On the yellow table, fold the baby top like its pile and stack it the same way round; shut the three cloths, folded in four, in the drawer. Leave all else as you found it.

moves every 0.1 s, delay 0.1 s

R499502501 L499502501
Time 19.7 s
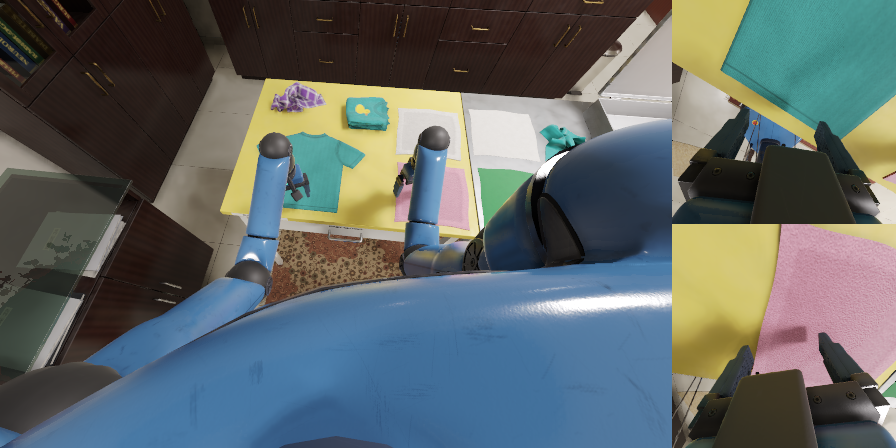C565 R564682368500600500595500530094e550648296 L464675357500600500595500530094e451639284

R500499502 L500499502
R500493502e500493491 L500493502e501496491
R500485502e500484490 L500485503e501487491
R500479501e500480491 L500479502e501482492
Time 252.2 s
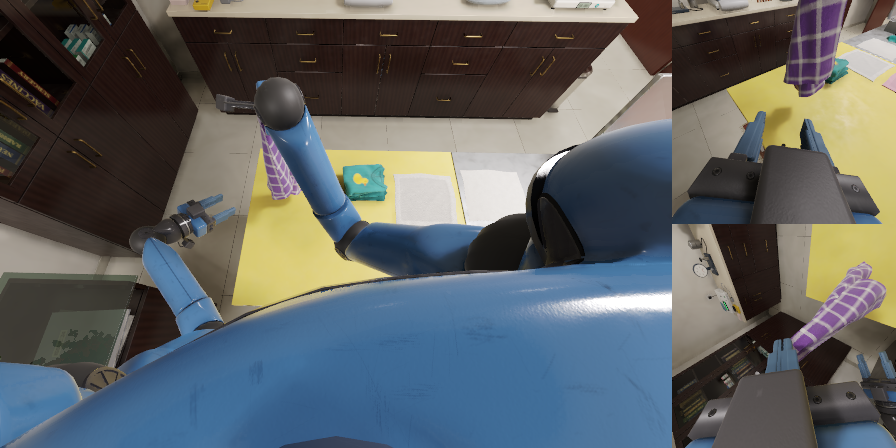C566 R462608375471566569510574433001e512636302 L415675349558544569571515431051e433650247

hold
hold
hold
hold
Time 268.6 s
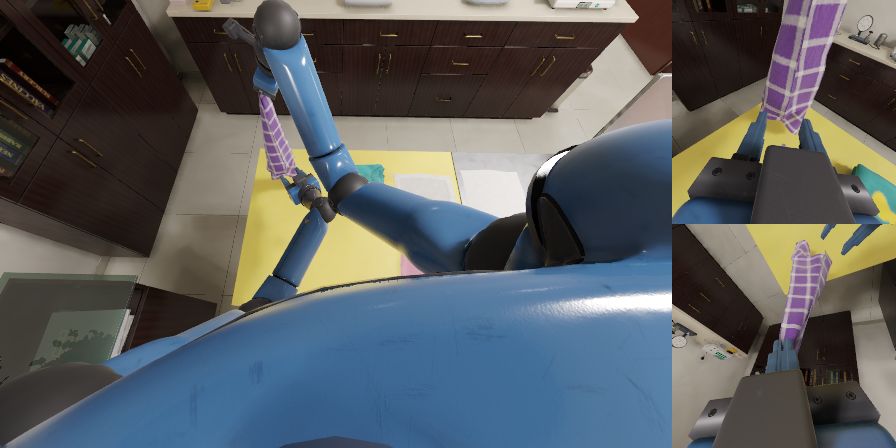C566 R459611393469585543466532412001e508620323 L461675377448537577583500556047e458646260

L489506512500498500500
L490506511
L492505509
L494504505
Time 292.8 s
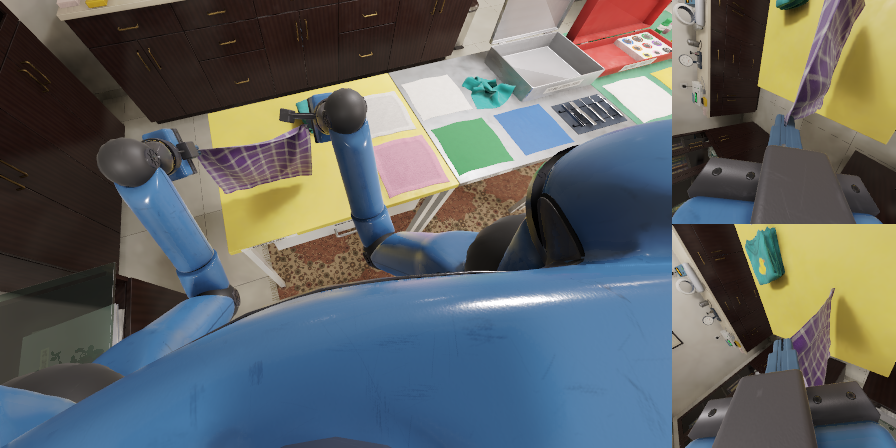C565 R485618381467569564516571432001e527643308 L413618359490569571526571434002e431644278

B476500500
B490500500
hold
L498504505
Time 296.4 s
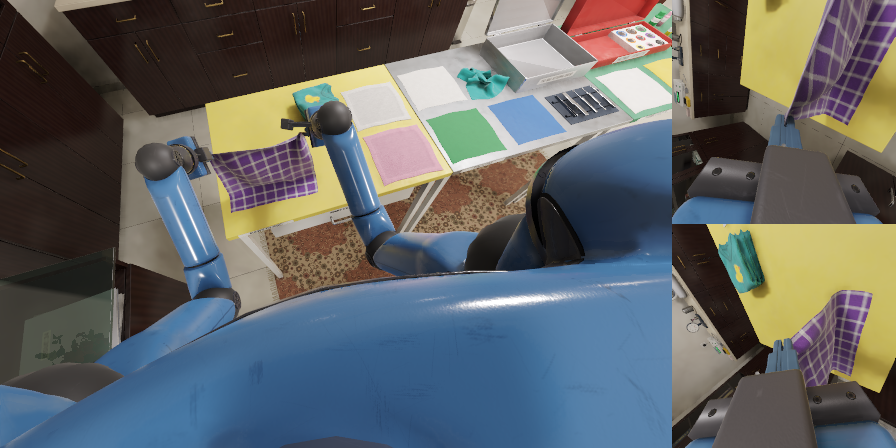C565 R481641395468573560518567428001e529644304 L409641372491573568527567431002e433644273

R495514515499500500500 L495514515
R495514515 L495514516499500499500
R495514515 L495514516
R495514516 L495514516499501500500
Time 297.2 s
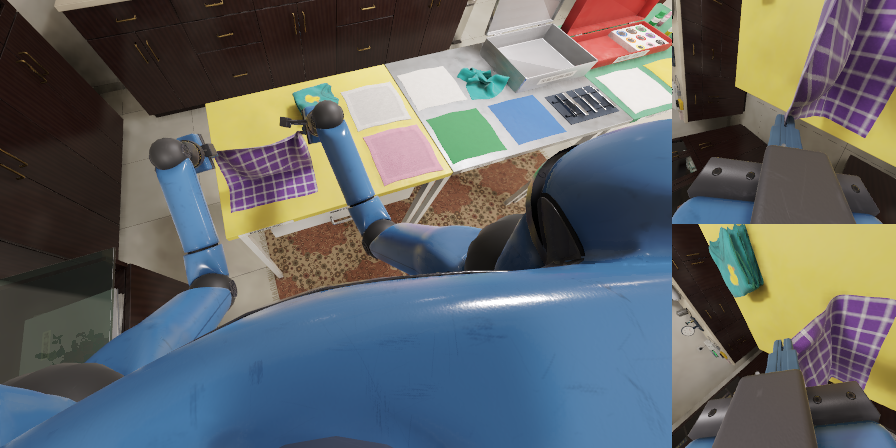C565 R477652407468575558518565426001e527641310 L405652384492575566527565429002e430641279

R494513516 L495514516499500500500
R495513515 L495513516
R495512515500500499500 L495513515
R496511512499500499500 L496510513
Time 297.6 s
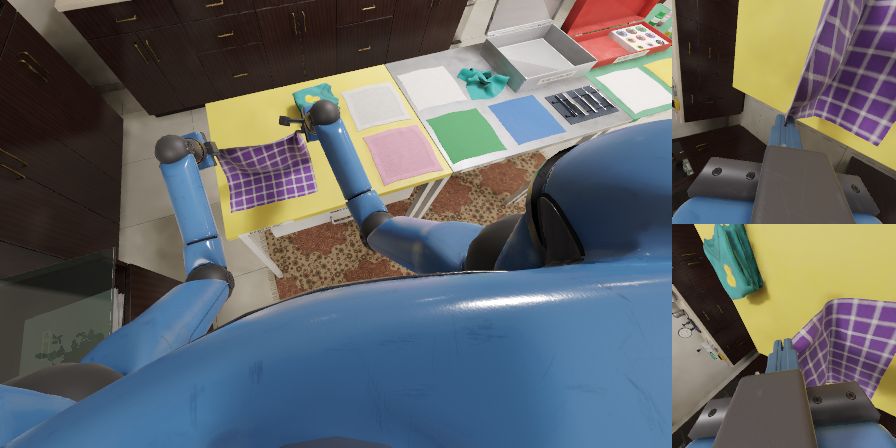C565 R475657413468575558518565426001e525638314 L403657390492575565527565429002e429639283

R497508509 L497508509499500499500
R498505506
L499502503
hold
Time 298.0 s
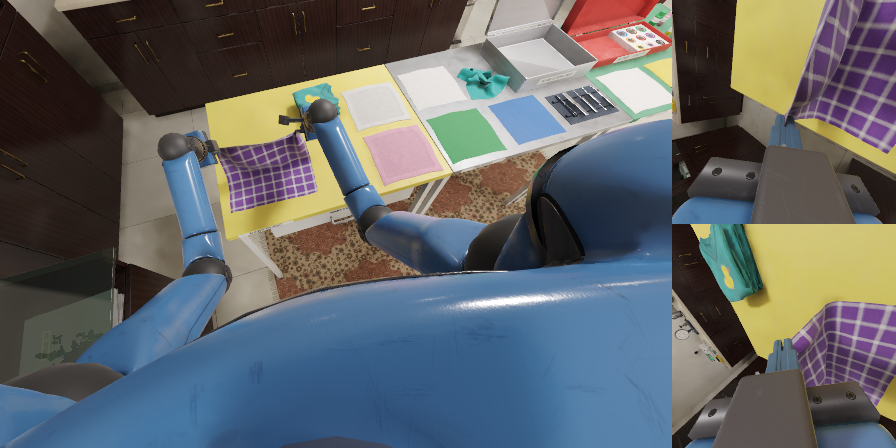C565 R474660416469576557519564425001e524636317 L402660394493576565528564428002e428637286

hold
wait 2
R499503503 L499503503
L499504503
hold
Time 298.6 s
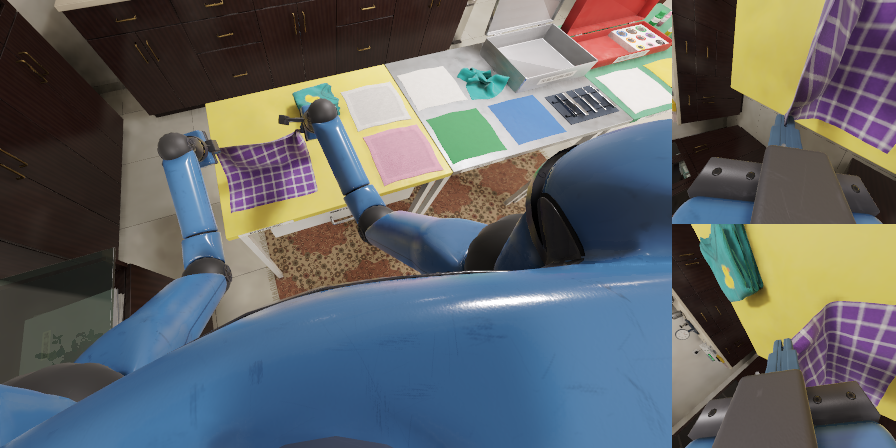C565 R474660417469576557519564425001e524636317 L402660394493576565528564428002e428637286

hold
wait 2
R499504499 L500504499
R500506495 L501506495501500501500
R501509490501500501500 L501508491
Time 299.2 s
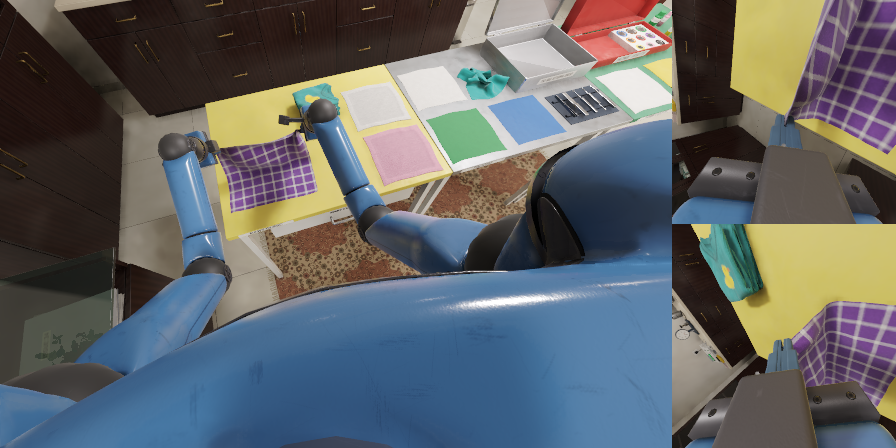C565 R474660416469576557519564425001e524637316 L402660394493576565528564428002e428637285

R502510487502500501500 L502509488501500500500
R502511486502500501500 L502511486501500500500
R502512486 L503513486502500501500
R501514486502500500500 L502513488
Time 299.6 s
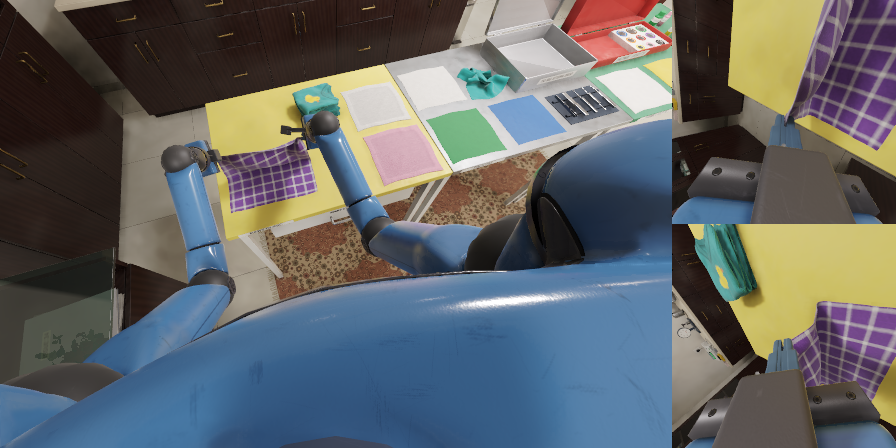C565 R475663410468574559518566427001e527641310 L403663388492575566527565430002e430641279

R501514487502500501500 L502514489501501500500
R502515488502500501500 L502515489502500500500
R502516489 L502516489502500501500
R502517489502500500500 L501516490502500501500
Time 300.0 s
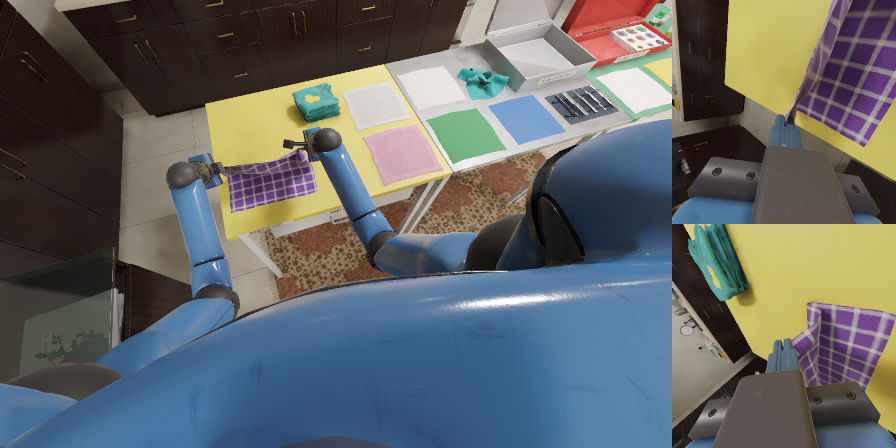C565 R476668404467572561517568429001e530645302 L404668382492573568527568431002e432645271

R502517489502500501500 L501517491
R502518489502500501500 L501518491502500501500
R501518489 L501518491502500501500
R501518489502500501500 L502518491502500501500
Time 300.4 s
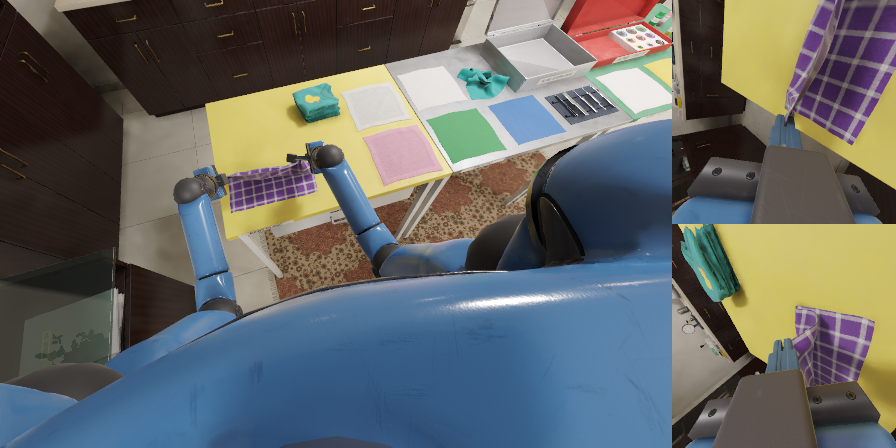C565 R477675398467570563517570431001e533647295 L405675377491570570526570433002e434647264

R502518490 L502518491502500501500
R503518490502500501500 L502518491502500500500
R502517490503501501500 L501518491503500500500
R502518490503501501500 L501518491503500501500
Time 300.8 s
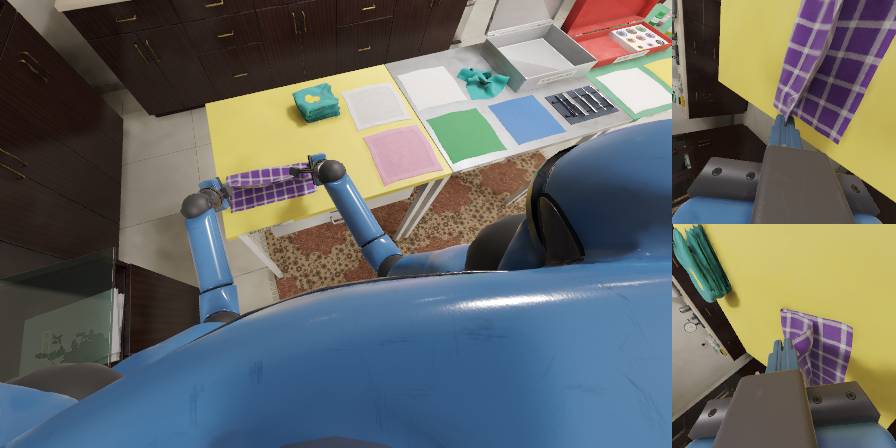C565 R478682393466568565516572432001e536649289 L406682372490568573526572436002e437649258

R502518490503500501500 L502518491503500501500
R502519491503500501500 L502519491503500501500
R502519491503500501500 L502519491503500501500
R502518491503500501500 L502518492503499501500
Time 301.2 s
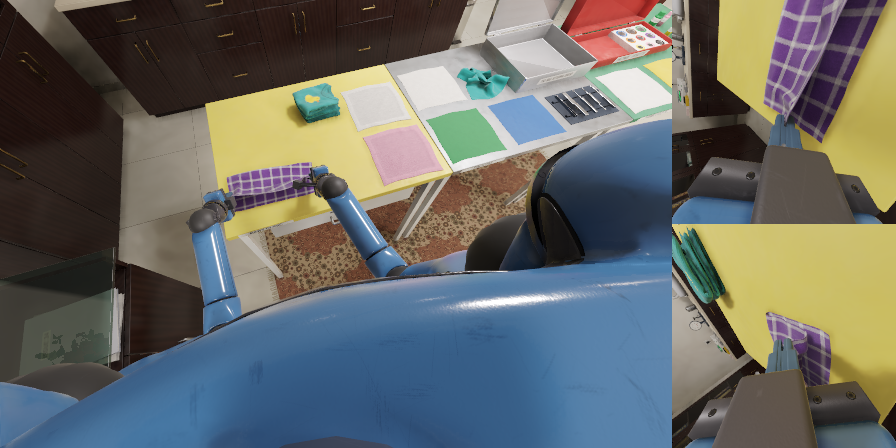C565 R479689388465565568514575436001e539650283 L407689367489564576525575439002e439650251

R502517492503500501500 L501517492503499501500
R501514494502500501500 L501514494502500501500
R501511496501500501500 L501511496501500501500
R500507499 L500507499
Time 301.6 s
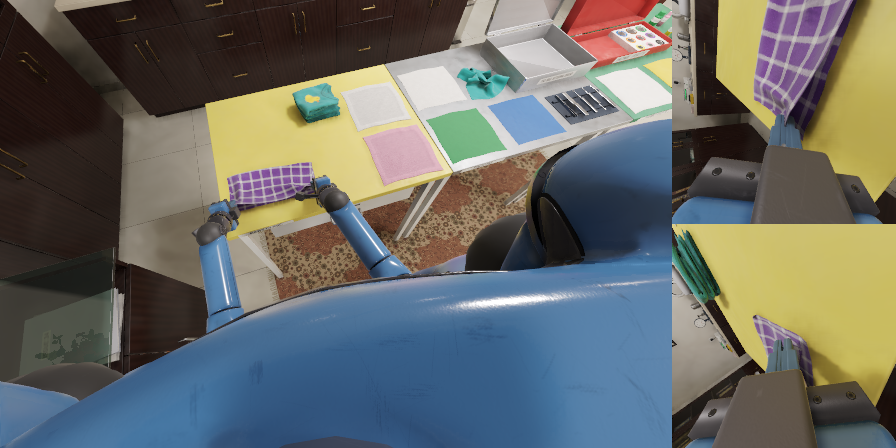C565 R480695384465561571513578439001e542651278 L407695363488561578524578443002e440651246

hold
hold
hold
hold
R500501503500500499510 L500502501500500500510
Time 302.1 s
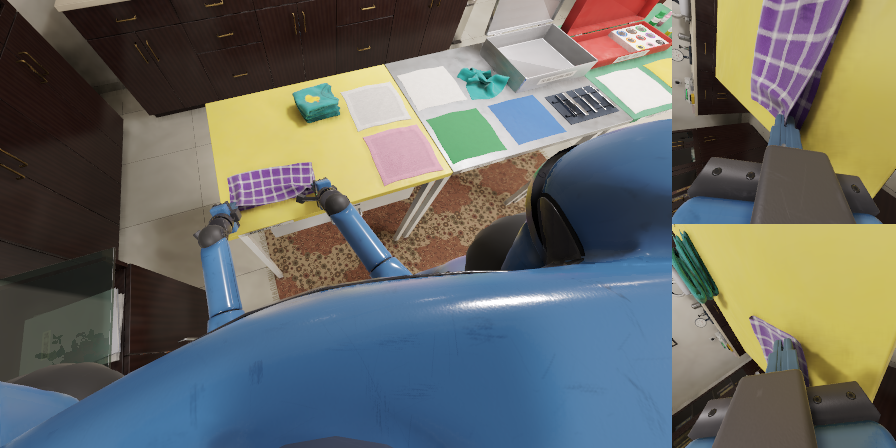C565 R480696383464561571513578439001e542651278 L407696363487561578524578443002e441651246

R500500504501501499524 L500501500500501499523
R500497506 L501499500
R501496505500500500526 L501497499500500500526
R504495501499500500500 L501497494
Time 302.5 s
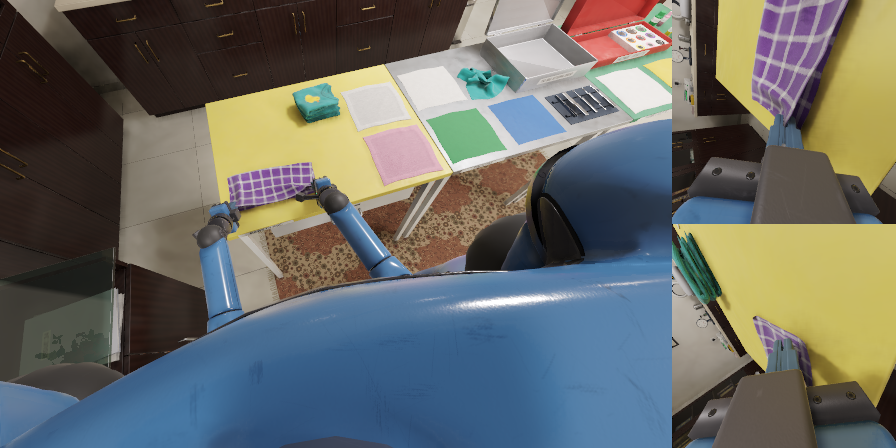C565 R480695384465560572513579440001e542651278 L408695362489561578524578443011e441651245

R506495495498500499500 L501498490498500499500
R509495490497500499500 L502497486497500499500
R511495488497499498500 L503498484496500499500
R511494489496497495500 L503497487494500499500
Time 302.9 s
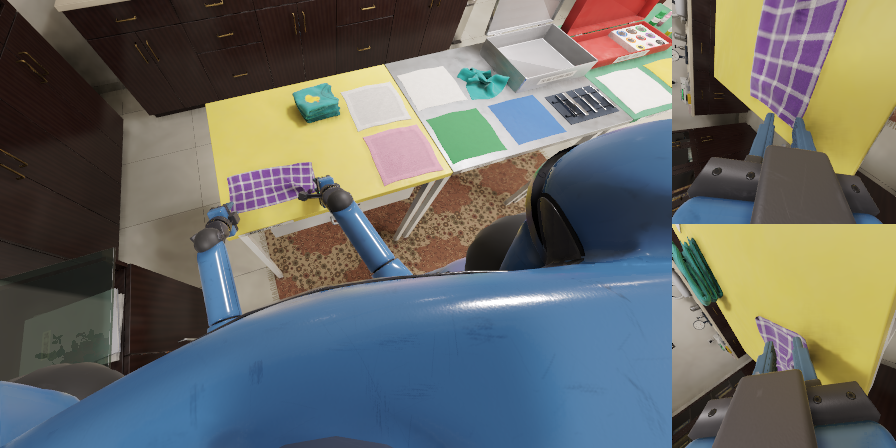C565 R484692381466563569514577437027e543651276 L409693356489564576525576440028e442651241

R510493492494496492500 L502494491492500499500
R509491495493496491500 L502491494490500499500
R509490498493496491500 L502490495489500499500
R510489499493496492500 L502488496490500499500
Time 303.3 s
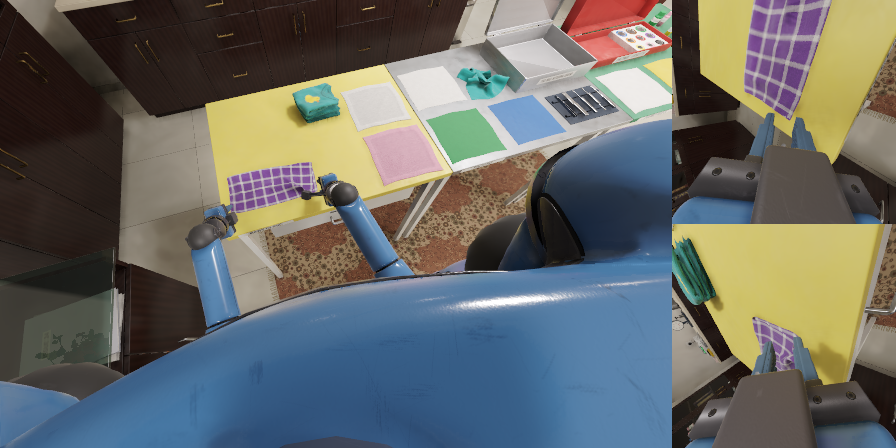C565 R488687377470573562526569432027e544651275 L410689352490573568526568431028e443651240

R510489500493496492500 L501487498491500499500
R508490500495496493500 L500489499493500499500
R506493501497497495500 L500493500495500499500
R503498502498499498500 L500497501497500499500
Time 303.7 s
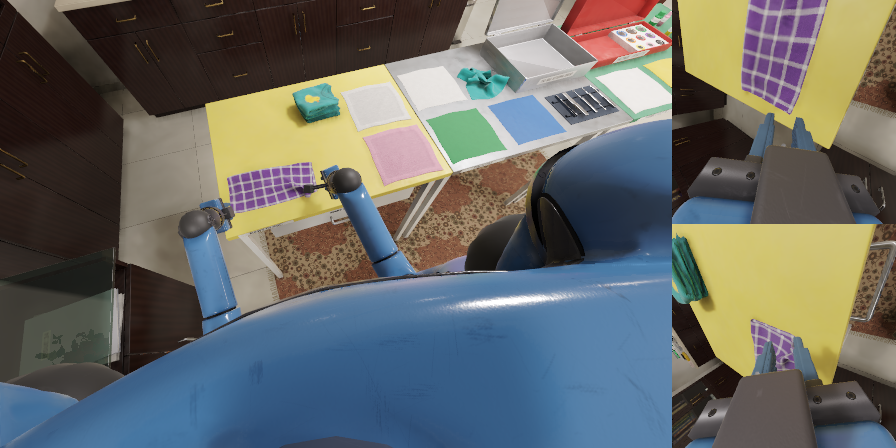C565 R492681376475581554537559429027e542651278 L410683350491580559527559424028e441651245

hold
R499502501
hold
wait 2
B500498500
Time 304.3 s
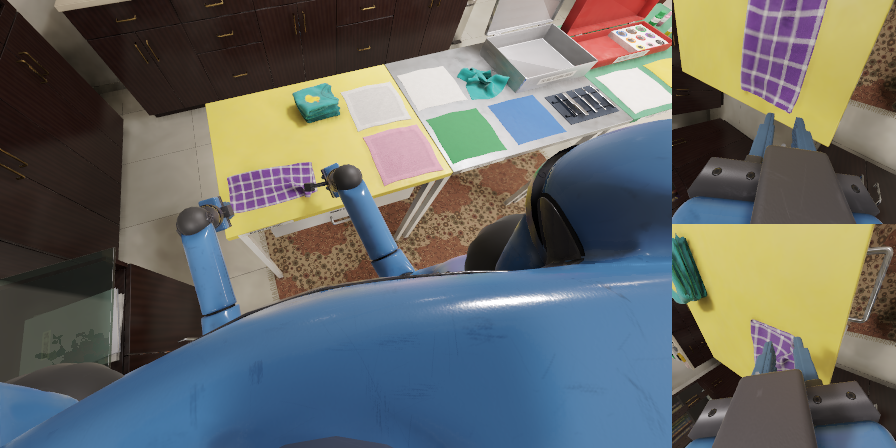C565 R493681376475581552538558428027e542651280 L411682350491581557527557423028e441651246

B501492498
B502483497
B503473495
B504464493
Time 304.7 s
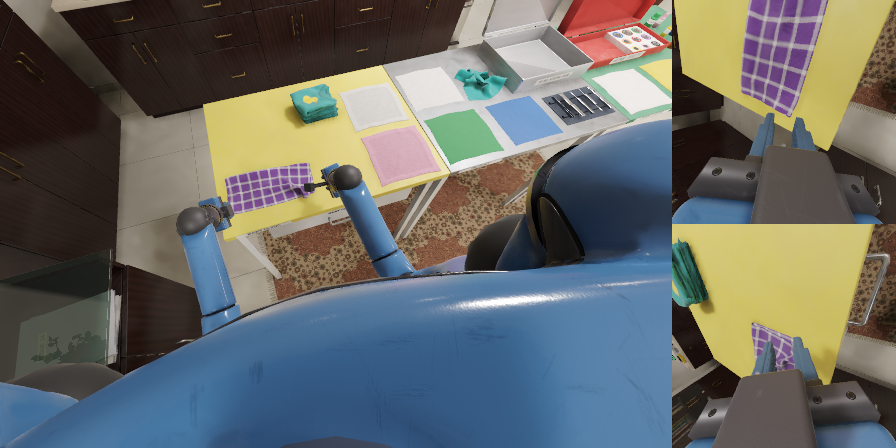C565 R494680377475581553538558428027e544651280 L411682351492581558527557423028e442651247

B506456492
R502503503 B507450491
B507446490
B506442489
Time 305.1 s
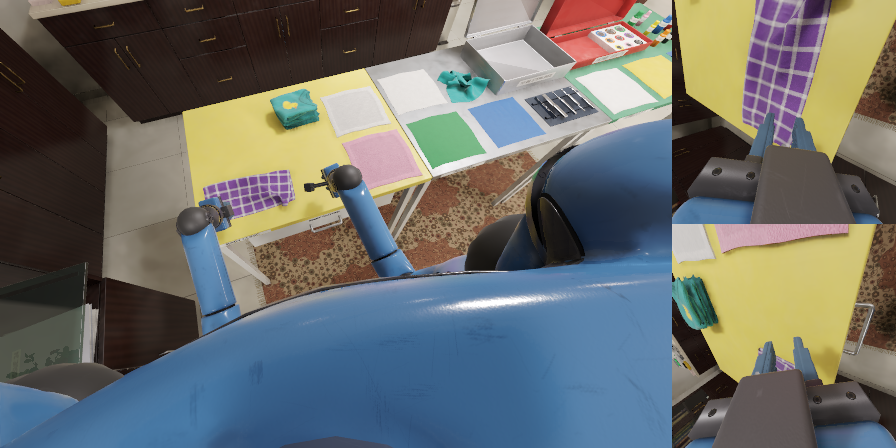C565 R493681376475581553538558428027e542651280 L411682350491581557527557423028e441651246

B507440488
B507438488
B508437488
B507438488
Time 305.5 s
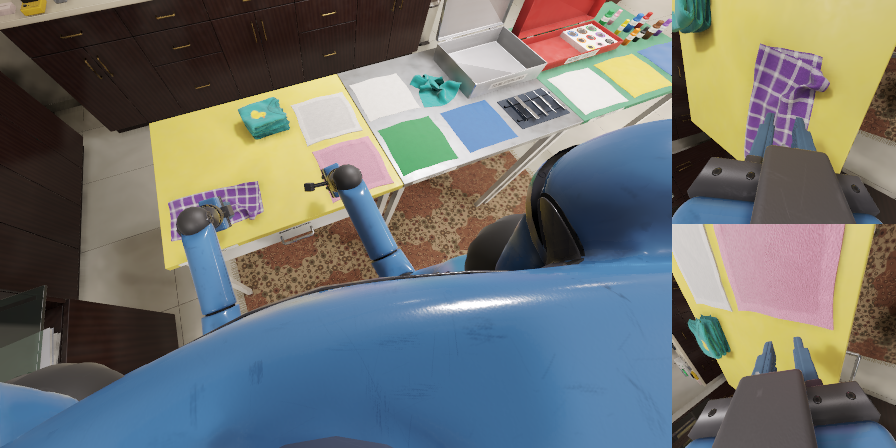C565 R493681377475581553538558428027e542651280 L411682350491581557527557423028e441651247

B507441489
B507445490
B506450491
B505456491
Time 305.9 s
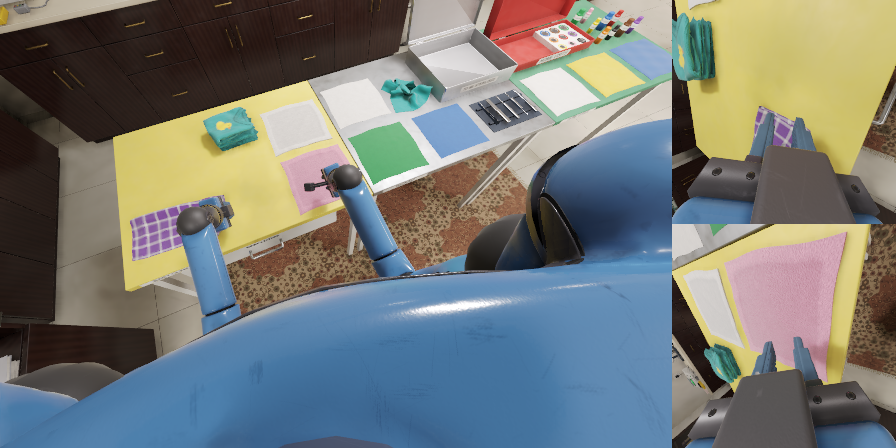C565 R493681376475581552538558428027e541651279 L410682350491581557527557423028e440651246

B504464493
B504472494
B503480496
B502489498
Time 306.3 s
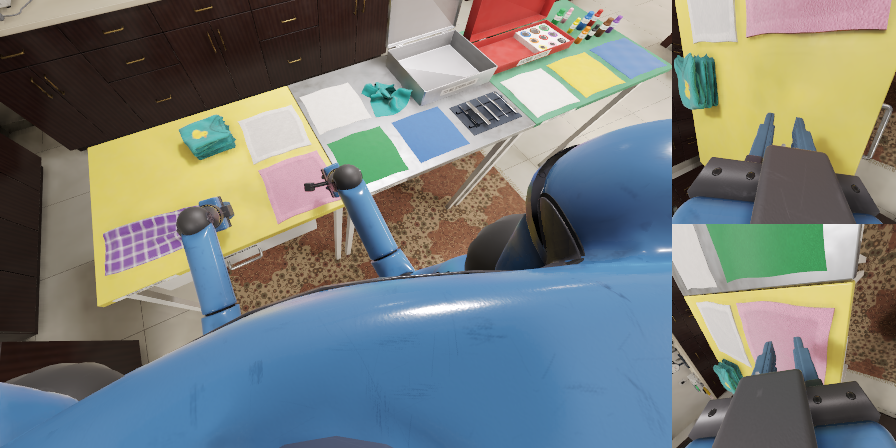C565 R492681376475581552538558428027e541651279 L410682350491581557527557423028e439651246

hold
hold
hold
hold
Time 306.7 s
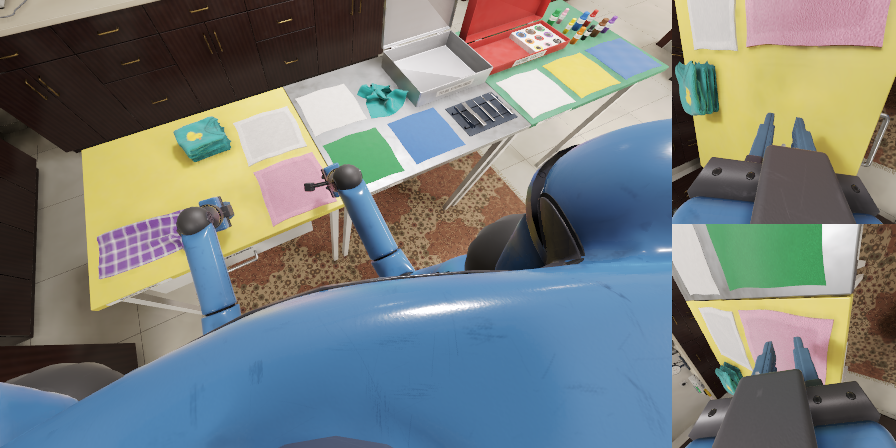C565 R493681376475581552538558428027e542651279 L411682350491581557527557423028e440651246

hold
hold
hold
hold
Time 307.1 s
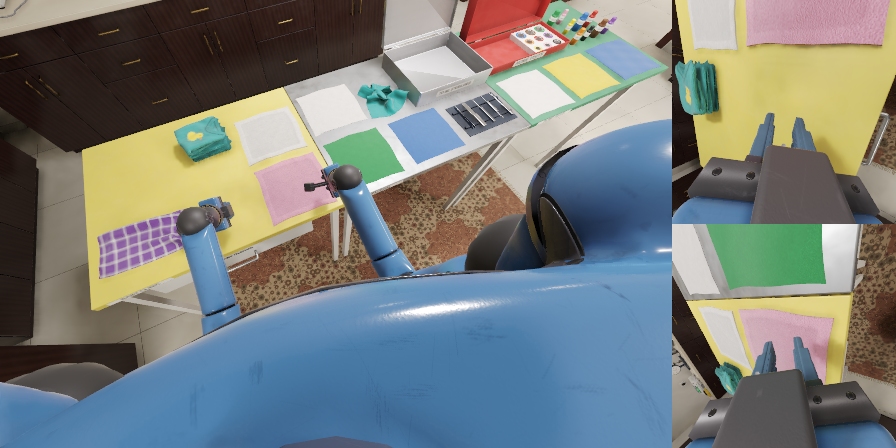C565 R493681376475581552538558428027e542651279 L410682350491581557527557423028e440651246

hold
hold
R498503505497500499500 L505503506497499499500
R497505510494501497500 L511504512493499499500
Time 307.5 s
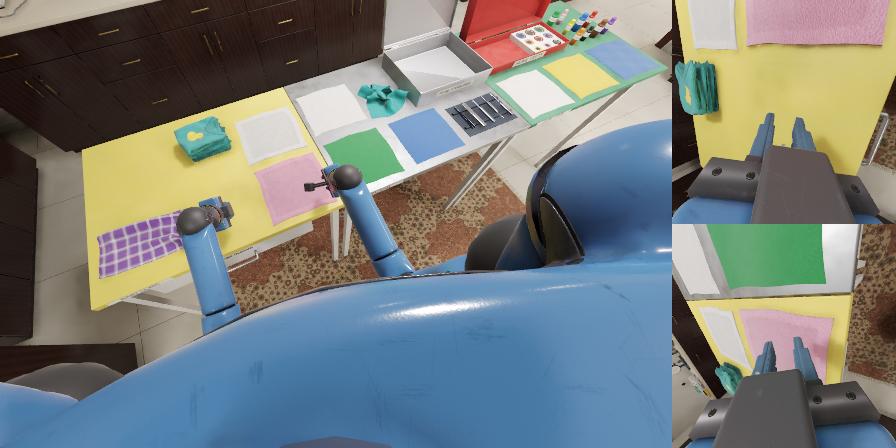C565 R493681376475581553538558428027e542651280 L411682350491581557527557423028e441651246

R495507516491501496500 L516505519490498498500
R492509520488501495500 L520507523487497497500
R491509522486501494500 L522509525485497497500
R491509522485501493500 L524509527485497497500
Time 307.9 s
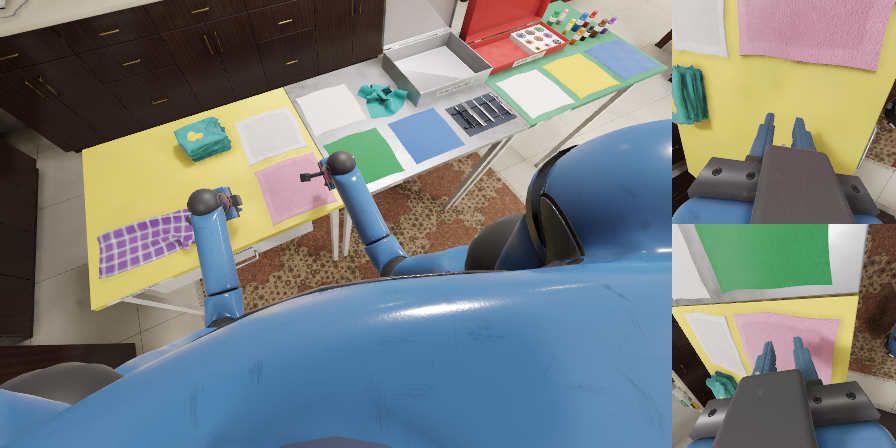C565 R491682382480589542540546421027e536649291 L417683357492589545531545416028e439649258

R492508521485501493500 L525507527485496496500
R492508522486501494503 L525507526485496496503
R491508522487501494500 L524507525485497497500
R492508520487501494500 L522507524486497497500
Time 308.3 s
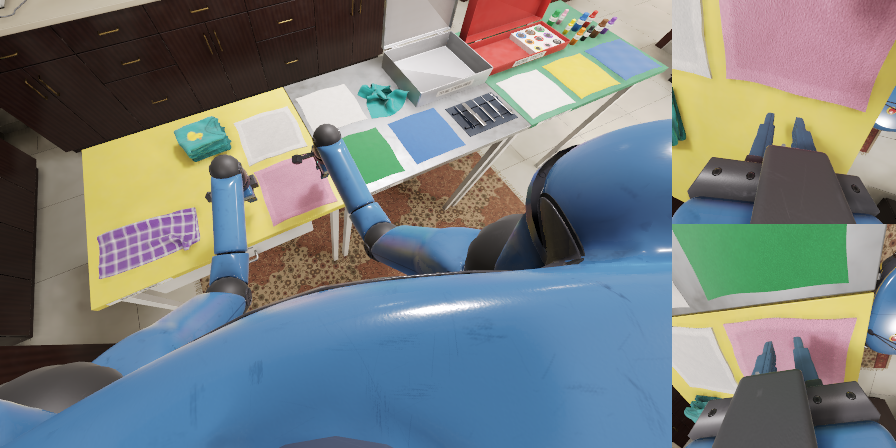C565 R488685391490597521542524412027e527640311 L428686368495597523538523410028e439642279

R493508517489501495500 L518506520489498497500
R495507513493501497500 L513505515492499498503
R497504508496501498500 L506504509496499499500
hold
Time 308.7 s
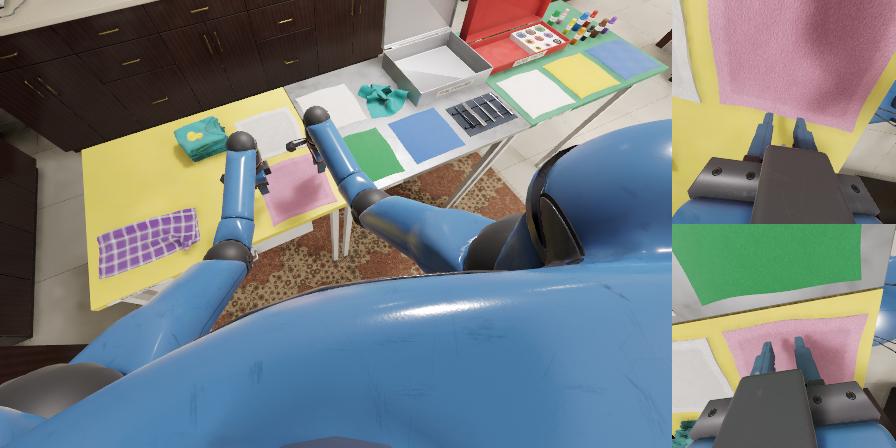C565 R485687397497600506542507409030e520629325 L437687375497600506541506409031e441632295

R498503502500500500500
hold
hold
hold
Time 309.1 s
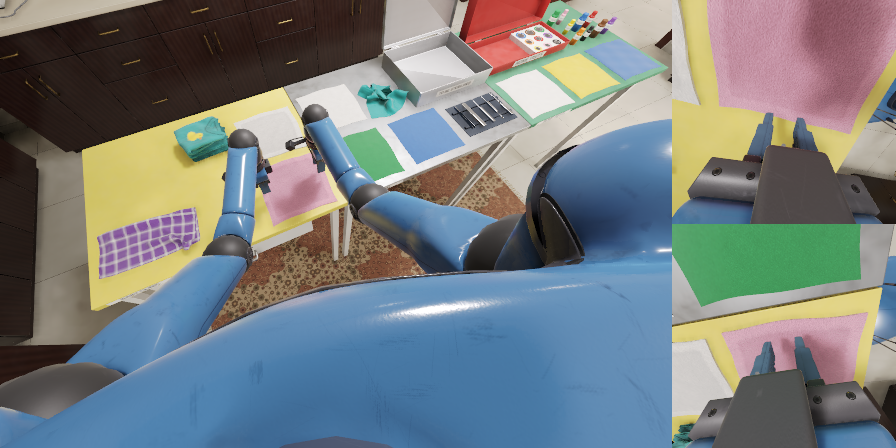C565 R485687398498600505541505409030e519628327 L437687376498600505542506409031e441631297

hold
R499503503
L500503504
hold
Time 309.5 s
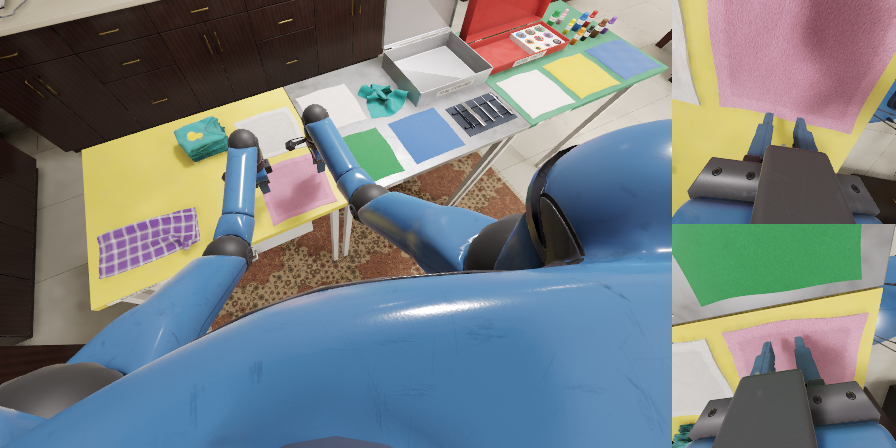C565 R485688397498600505541505409030e519628327 L437688376498600505542506409031e441631296

hold
hold
R499511503499500500500 L501510503498500499500
R500519502498500499500 L502518503
R500522502 L502522503498500499500
